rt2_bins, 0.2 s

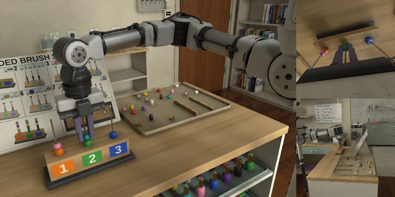R 536 411 98, 2 -1 -100, 0 -100 1, 18. Base. Camera -18 516 426, 81 -44 -39, -49 -87 -3

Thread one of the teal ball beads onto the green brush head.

0 128 128 129 127 128 128 179 128 128 128
